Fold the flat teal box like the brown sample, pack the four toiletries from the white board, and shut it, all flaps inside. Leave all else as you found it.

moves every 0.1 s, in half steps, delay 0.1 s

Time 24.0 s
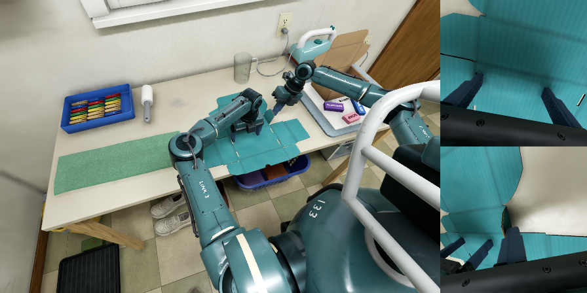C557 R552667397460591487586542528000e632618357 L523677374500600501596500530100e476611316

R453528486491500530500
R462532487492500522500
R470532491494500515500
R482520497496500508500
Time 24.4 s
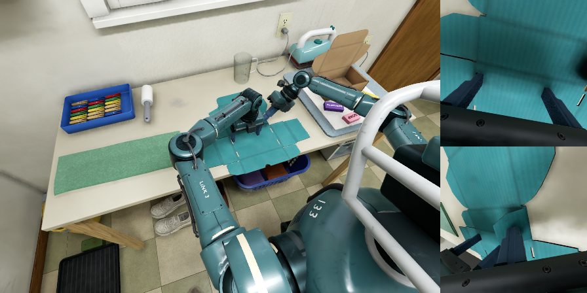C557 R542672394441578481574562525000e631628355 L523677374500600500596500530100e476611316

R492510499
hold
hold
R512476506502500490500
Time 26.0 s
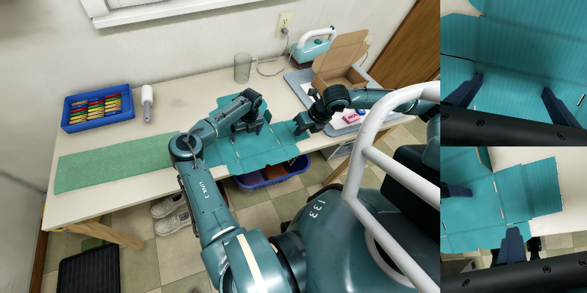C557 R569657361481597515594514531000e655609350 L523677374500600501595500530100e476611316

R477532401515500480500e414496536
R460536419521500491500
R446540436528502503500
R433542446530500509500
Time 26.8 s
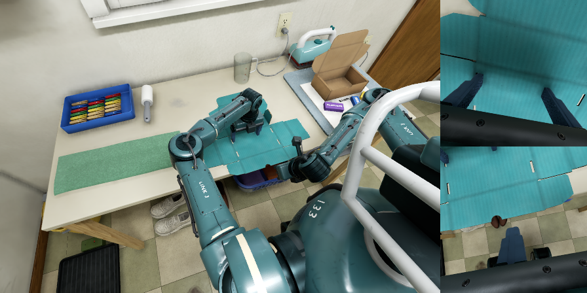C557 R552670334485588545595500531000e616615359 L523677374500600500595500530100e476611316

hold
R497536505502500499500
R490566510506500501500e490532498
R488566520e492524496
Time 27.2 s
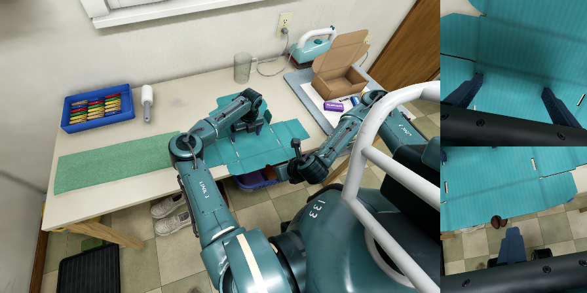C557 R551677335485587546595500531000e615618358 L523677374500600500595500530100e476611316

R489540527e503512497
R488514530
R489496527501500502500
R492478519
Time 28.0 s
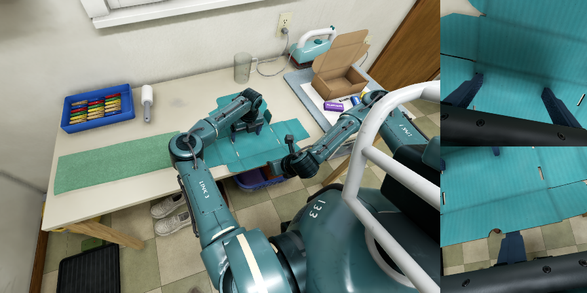C557 R548675341484587547595500531000e617616359 L523677374500600501595500530100e476611316

R484454544507500502500
R481464556514500504500
R479480563517500505500
R480498565518500506500
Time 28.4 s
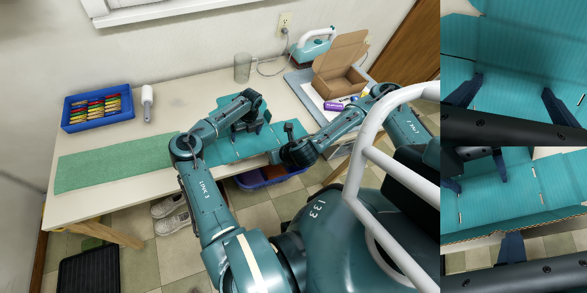C557 R545667351482583553595500532000e619610359 L523677374500600501595500530100e476611316

R480508562521500507500
R484520554521500507500
R485526543517500505500
R491518528511500504500e494506499
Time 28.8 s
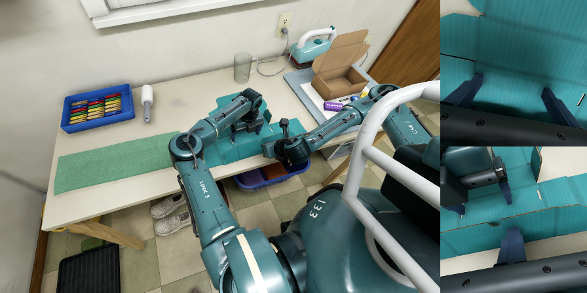C557 R542670361479574563595500532000e619612359 L523677374500600501595500530100e476611316

R496508514504500502500
hold
hold
R508490481486502496500
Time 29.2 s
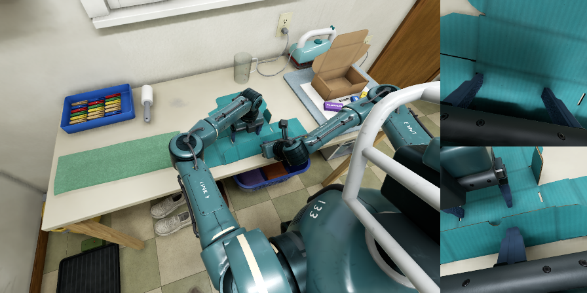C557 R541670361478573564595500532000e618612359 L523677374500600501595500530100e476611316

R518474449470502491500
R530478429463500489500e516482500
R536492433461498490500e524488498 Le500510500
R543502458459498494500
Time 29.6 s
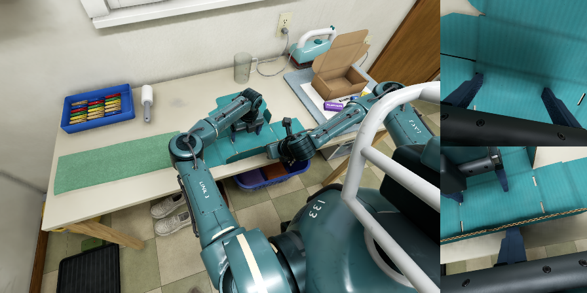C557 R547666350484587546595501532000e621609359 L523677374500600501595500530100e476611316

R552504484458498498500
R557506501460498501500
R556506506461498503500
R557514513461496503500
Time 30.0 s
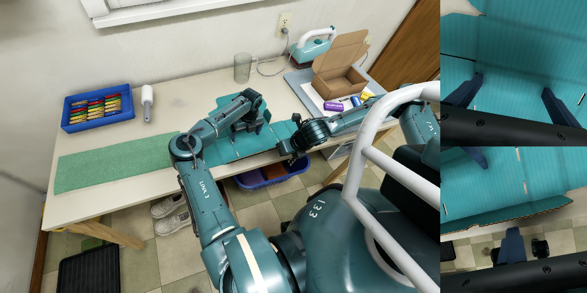C557 R558667348483597520594510532000e640610356 L523677374500600501595500530100e476611316

R557526523463496502500
R552536535468496502500
R544538545474496503500
R528526557483498504500
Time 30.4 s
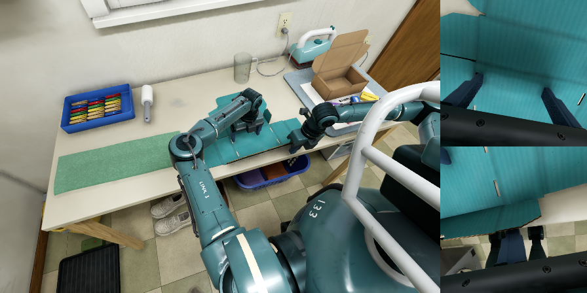C557 R568673354480598496593520531000e654614350 L523677374500600501595500530100e476611316

R510512567493500503500
R485504568498500504500e482500509
R465502559498500507500e467502516
R446502541498500510500e457506519
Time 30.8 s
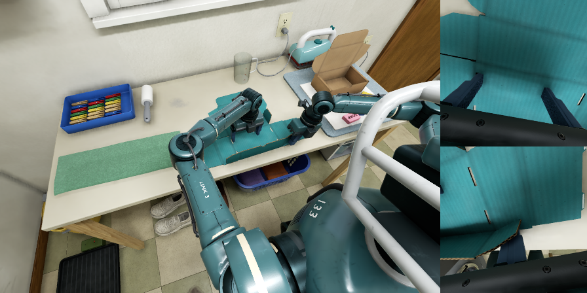C557 R568674365478597492592524531000e653615350 L523677374500600501595500530100e476611316

R434502523498500510500e454510519
R433502497498500510500e457506517
R440502476498500510500
R458500464499500508500
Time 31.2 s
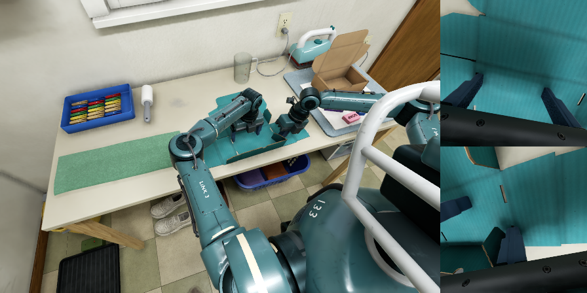C557 R556674368471595490590531530000e644616354 L523677374500600501595500530100e476611316

R474500462499500506500
R488502476
R494502489498500501500
hold
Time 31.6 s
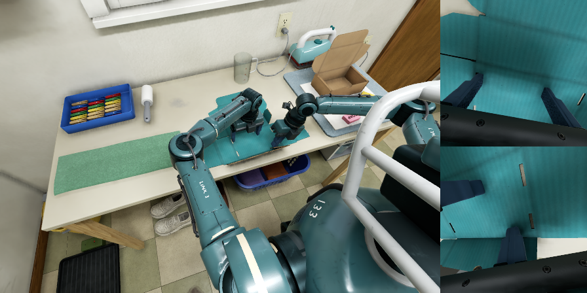C557 R550674362468594490589534530000e642617354 L523677374500600501595500530100e476611316

hold
R510478528500500497500 L499490498499502498460
R521452552502500493500 L493462498499502498460
R529424559504500486500 L466444502500500500460
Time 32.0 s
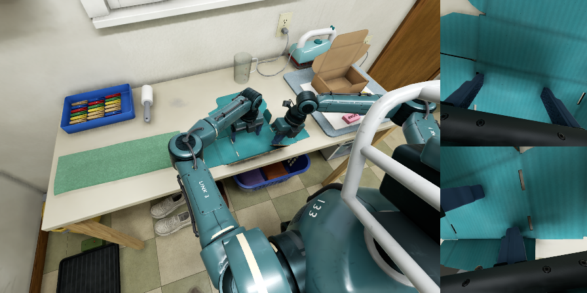C557 R552670367470595490590532530000e642615355 L523674374500600500596500530089e475610316

R531420539508496478500 L436450503500500500460
R516440523514472479500 L407468506500500500460
R496470508519446482500e462466510 L397484506500500500460
R486490501522432485500 L393490507500500500460e454490468
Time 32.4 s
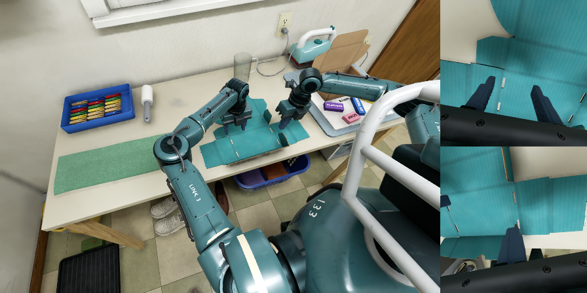C557 R556658373484599495586516549000e637607356 L506666375500600500595500530053e466607311

R480496498522428485500 L395494507500500500460
R479502496520426487500 L413508506500500500460
R476508499520422487500 L433528503500500500465
R474516500518424488500 L464524503
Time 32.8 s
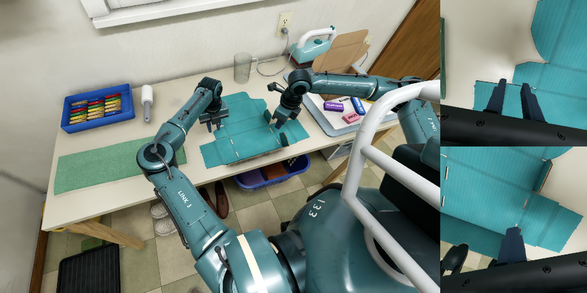C557 R552658372494600504549499587000e629604358 L488668376500600500596500529017e460607306

R473524501517422489500
R471542503512422493500
R472558507508424494500e471518503
R475562507507430492500
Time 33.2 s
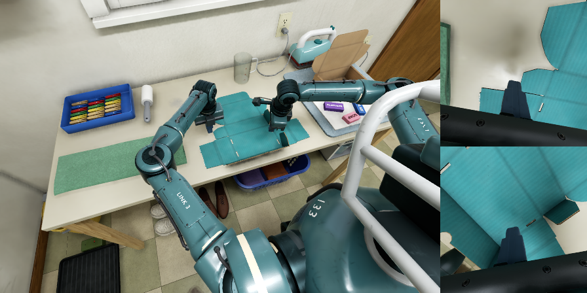C557 R546666373496599511496488599000e622607359 L486669376500600500595500530000e459608306

R478556508506442495500
R487544503503466497500
R496532501
R500526500
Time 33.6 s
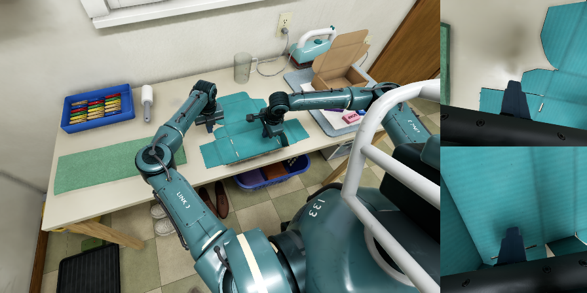C557 R543674374496599513468486594000e619610359 L486669376500600500595500530000e459608306

R502524499
R500522500
hold
hold
L498502501
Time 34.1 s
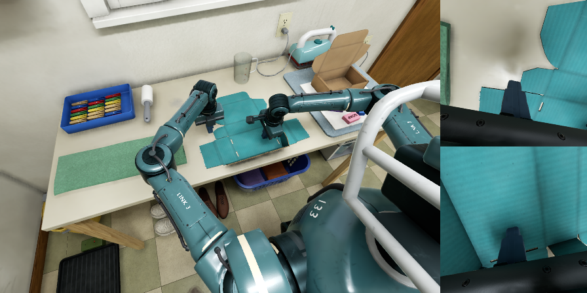C557 R543675374495599514468486594000e619611359 L486669376500600500596500530000e459608306

L498504501
L498518501
L500534500
L500542500
L500540500500498500500
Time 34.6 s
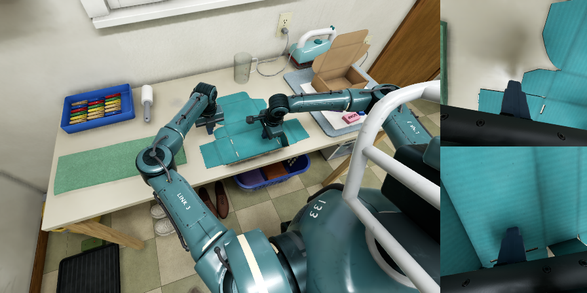C557 R543675374496599514468486594000e619611359 L486673375500600500595500530000e459610306

L504530502
L508520504
L512510506
R500522500 L515508506
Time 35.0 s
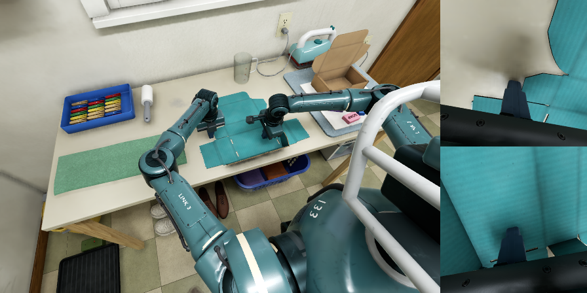C557 R543675374496599514468486594000e619611359 L487678375500600501595500531000e460612306

L516498507
L513486507500500497500
L516472507505500483500
L525464508509502470500
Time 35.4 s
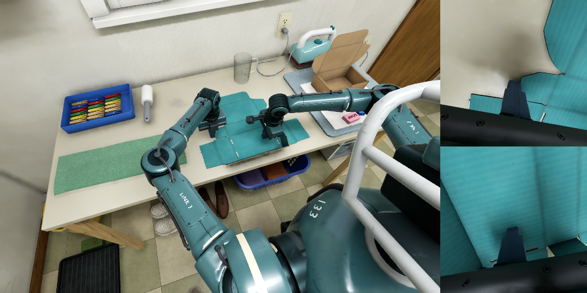C557 R543675374496599514469486594000e619611359 L488676376500600500595500531000e460612306

L532466511511502463500e475500479
L541472513513502462500
L552480517513502462500
L559492519513502462500
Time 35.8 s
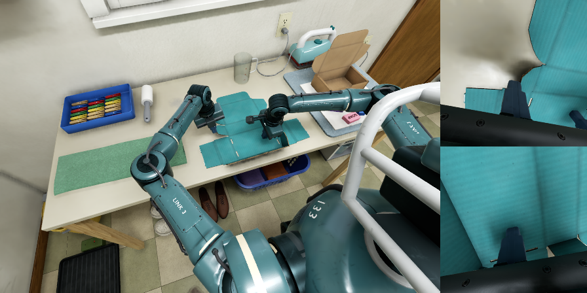C557 R543675374496599514469486594000e619611359 L491669377521598507593478530000e456611303

L553498521511500463500
L552508520511500463500
L549520520511500466500
L545530518511500468500
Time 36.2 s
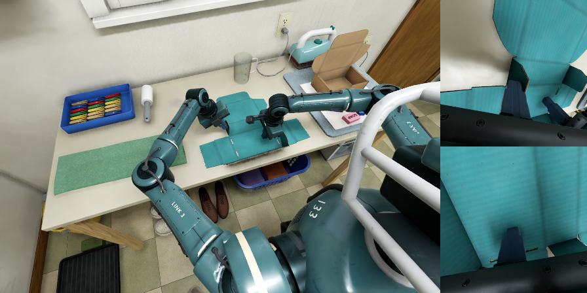C557 R543675374496599514469486594000e619611359 L504668381545588515584452526000e455618302

L538534516507500477500
L528532513505500483500
L516520507
L505510503
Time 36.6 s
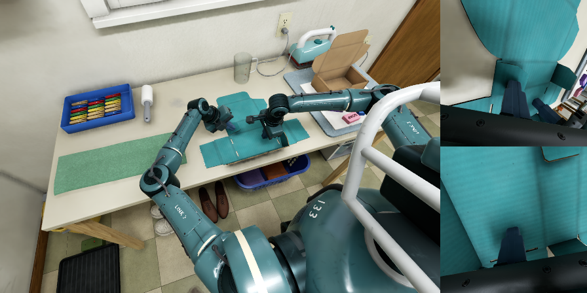C557 R543675374496599514469486594000e619611359 L512675384561577519573436523000e458627301

hold
hold
L483474495496500511500e490468500
L464444488493500521500e480442498
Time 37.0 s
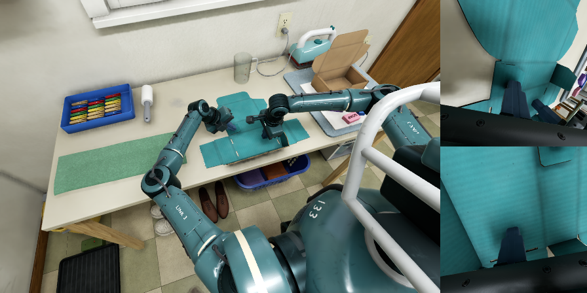C557 R543675374496599514469486594000e619611359 L511673383559578519575438524000e457625301

L445426473491500528500
L441434455488500530500
L460454427488500530500
L488474402490500526500
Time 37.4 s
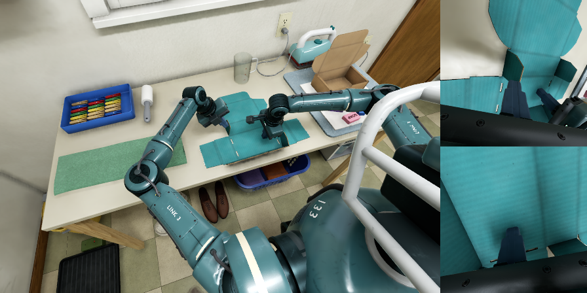C557 R543675374496599514469486594000e619611359 L501659374542590514586456527000e450613297

L507490387490500523500e456468445
L515496388492500522500
L523502389491500520500
L530508391491500518500
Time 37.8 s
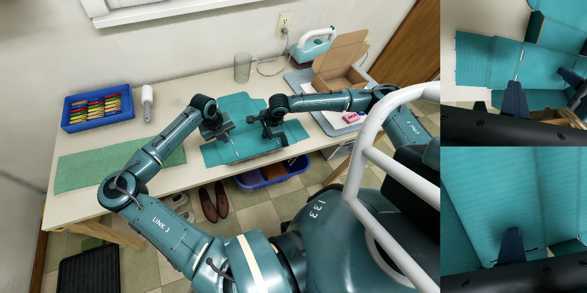C557 R543675374496599514469486594000e619611359 L504657350526596509591472529000e442608286

L538520403493500513500
L540534422496500508500
L528556455e497512497
Re500508500 L508570491e505522503
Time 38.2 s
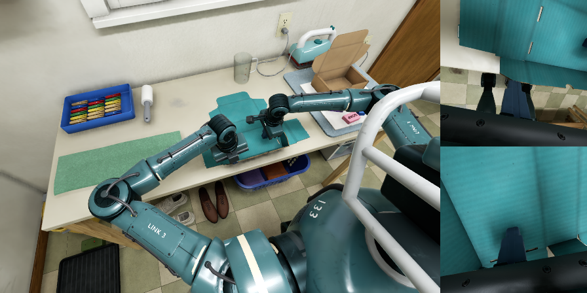C557 R543675374496599514469486594000e619612359 L511664334520598508593479530000e441608284

L490572516
L481560531
L471538544500500497500
L462532558497500497500
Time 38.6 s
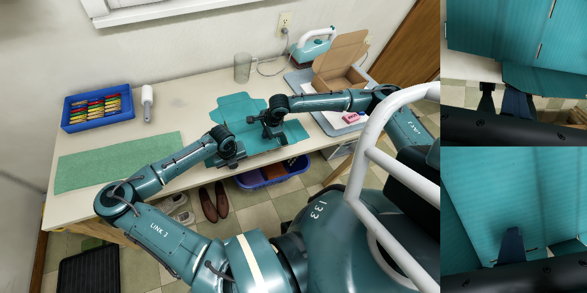C557 R543675374495599514469485594000e619611359 L509673337520598508593479530000e441612284

L480506565501500494500
L503498564502500493500
L526500561504500492500
L543500550502500490500
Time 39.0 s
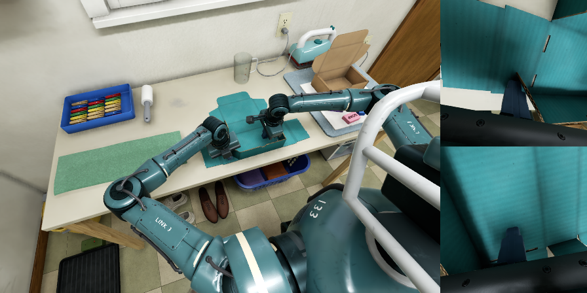C557 R543675374496599514469486594000e619611359 L507675350524597508592474529000e444615288

L553502531502500490500e522502531
L557502513504500492500e520504525
L550502496504500492500e508504509
L540502486502500493500e501504502
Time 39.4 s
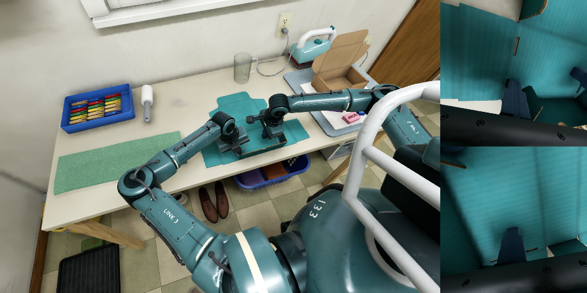C557 R543675374496599514469486594000e619611359 L519676354531595510590467528000e449616295

L521502488e500502500
Le499500498
hold
hold
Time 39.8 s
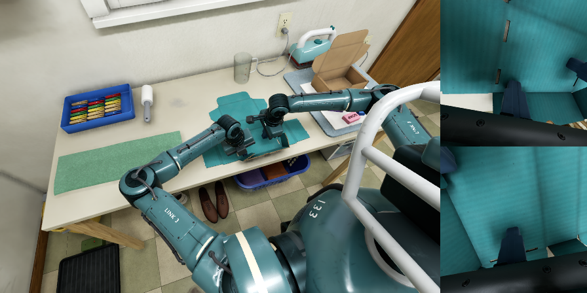C557 R543675374496599514469486594000e619611359 L521676352532594511590466528000e449617295

L480478516498500501500
L457454529497500505500
L443434528497500513500
L447432520494500518500
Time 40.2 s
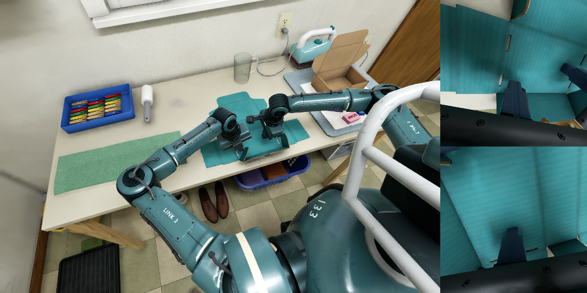C557 R543675374496599514469486594000e619611359 L514667356528595509591470529000e449612295

L452440536492500522500
L459454561490500523500
L464472583493500523500
L470486593493500521500
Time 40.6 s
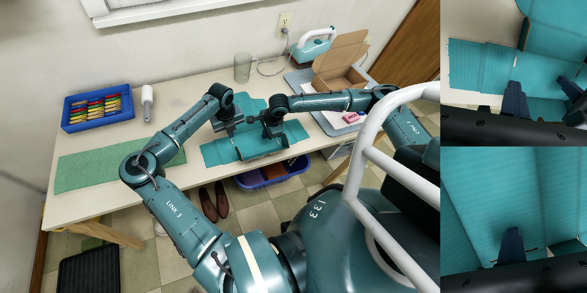C557 R543675374496599514469486594000e619611359 L506657367513599504594487530000e456605303

L471494598493500521500e585482565
L473496594495500519500e592480560
L482498561497500513500e564488538
L493502526
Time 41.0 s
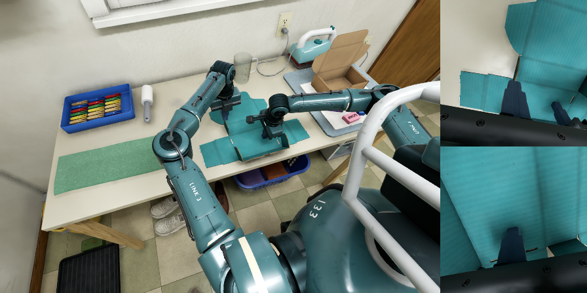C557 R543675374496599514469486594000e619611359 L501656383501600500595499530000e470602313

hold
L500504503501500502500
L500506503501500502522
R500524500 L501518504
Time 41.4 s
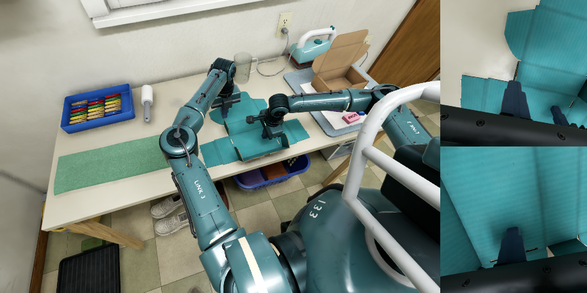C557 R543675374496599514469486594000e619611359 L501656384500600500595500530001e473601315

R500528500 L501534507
R500530500 L502542509
R500532500 L502542509
L501536507
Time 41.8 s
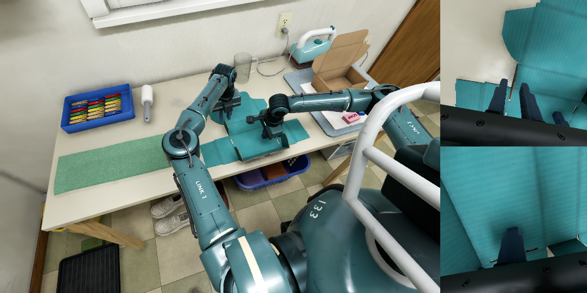C557 R543675374495599514469485594000e619611359 L502662385500600501595500530022e474605315

L500534503
L498532504
L498528504
L500520503
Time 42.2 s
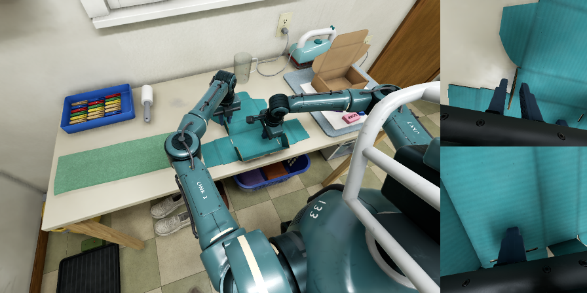C557 R543675374495599514469485594000e619611359 L502668385500600501595500530022e474608316

hold
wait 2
L498502504
L498502504499500498497
hold
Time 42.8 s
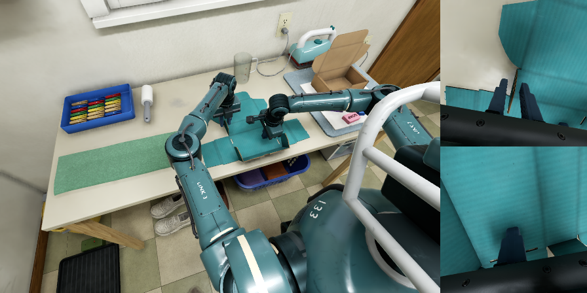C557 R543675374495599514469485594000e619611359 L502669385500600500595500530020e475609316

L500504503500500500497
hold
L498504504498500501497
hold
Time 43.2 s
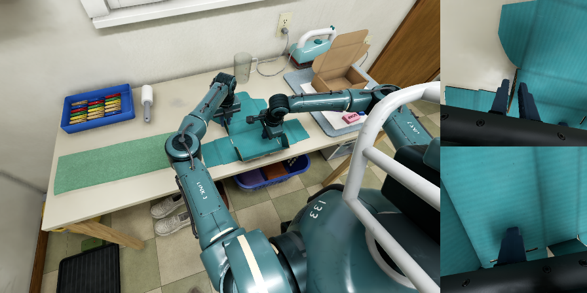C557 R543675374495599514469485594000e619611359 L502669385500600501595500530014e474609316

L498502504500500500497
hold
L498504504499500498497
L500504503
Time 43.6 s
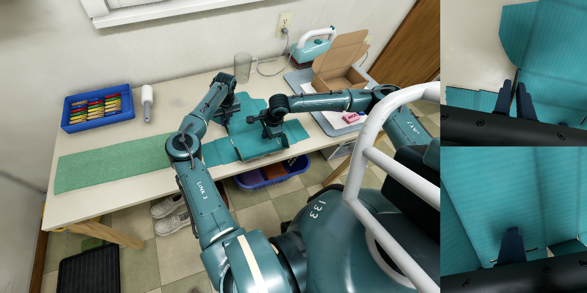C557 R543675374495599514469485594000e619611359 L502669385500600501595500530007e475609316

L500504503500500500497
hold
L494504502498500501500
hold
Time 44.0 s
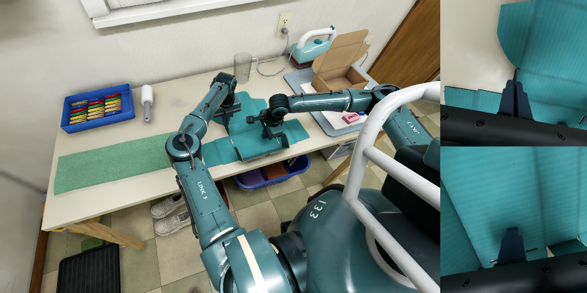C557 R543675374495599514469485594000e619611359 L502669386500600501595500530002e475609316

hold
L494502502498500501507
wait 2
L496500501501500502500
L499494493513500507500
L503488485526500510500
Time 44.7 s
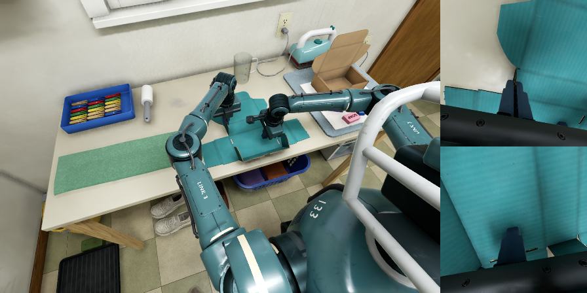C557 R543675374495599514469485594000e619611359 L502669385500600501595499530003e474609316

L507486477533500512500e439476462
L509486470532500511500e447472463
L513490459529500510500
L517496451525502508500
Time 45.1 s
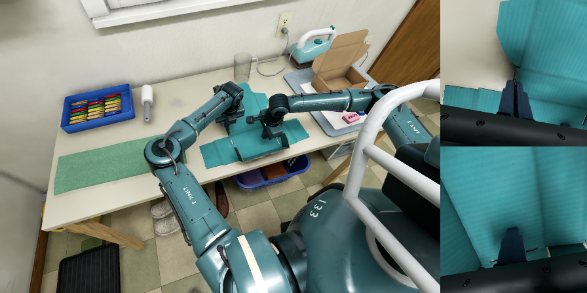C557 R543675374495599514468486594000e619612359 L504666381491596527595500531003e461603307

L519508444517502505500
L519522444507502502500
L517536451
L513546462493502501500
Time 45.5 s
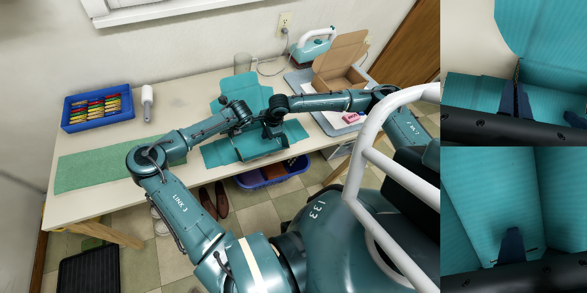C557 R543675374495599514468485594000e619612359 L507665371488591540595499530003e455604302

L508550478
L502552490492500499500
L500540500
hold
